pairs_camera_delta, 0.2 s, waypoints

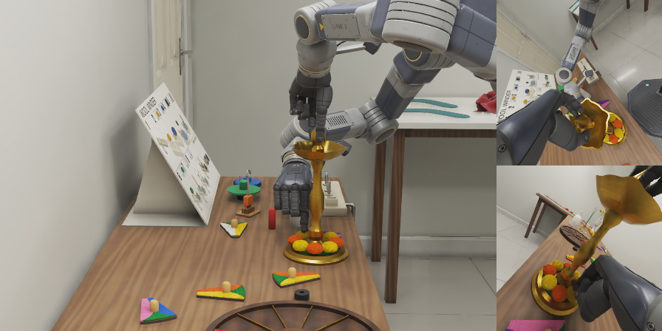R 112 125 1526, 3 99 -11, -18 -10 -98, 0, tips 21 44 81, 17 47 124, 6 43 74, -10 40 66, -22 39 60. L 136 -61 1447, 0 99 13, 1 13 -99, 33, tips 15 -23 125, 23 -71 125, 6 -70 125, -10 -40 66, -22 -40 59. Base. Camera 1330, 0 -97 -25

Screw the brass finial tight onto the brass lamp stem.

R: position x=+1 y=+8 z=+4 rotation rx=+0.9 ry=-0.3 rz=-0.4 thumb thumb_x=+1 thumb_y=+0 thumb_z=+0 index index_x=+2 index_y=-10 index_z=-5 middle middle_x=+0 middle_y=+0 middle_z=+0 ring ring_x=+0 ring_y=+0 ring_z=+0 little little_x=+0 little_y=-1 little_z=+0 | L: position x=+0 y=+0 z=+1 rotation rx=+1.3 ry=-20.9 rz=-5.4 grip=-1 thumb thumb_x=-1 thumb_y=+0 thumb_z=+0 index index_x=+0 index_y=+0 index_z=+0 middle middle_x=+0 middle_y=+0 middle_z=+0 ring ring_x=+0 ring_y=+0 ring_z=+0 little little_x=+0 little_y=+0 little_z=+0 | base forward=+0 left=+0 turn_left=+0.0
